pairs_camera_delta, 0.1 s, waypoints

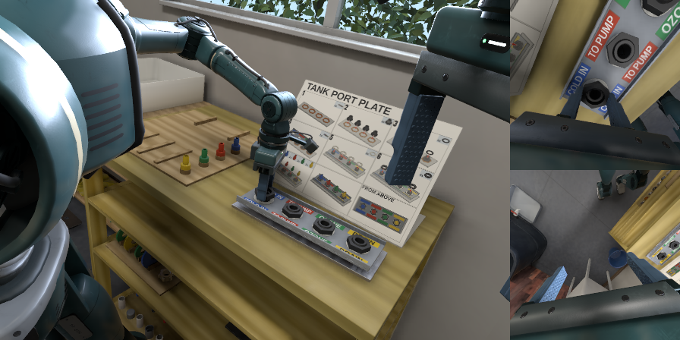R 131 29 234, -13 88 46, -20 -48 85, 110. L 24 48 844, -13 88 46, -32 40 -86, 43. Base. Camera 1341, 13 -88 -46

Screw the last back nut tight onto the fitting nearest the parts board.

R: position x=+0 y=+1 z=+0 | L: position x=+0 y=+0 z=-1 rotation rx=-0.2 ry=+0.1 rz=-0.2 grip=-7 | base forward=+0 left=+0 turn_left=+0.0
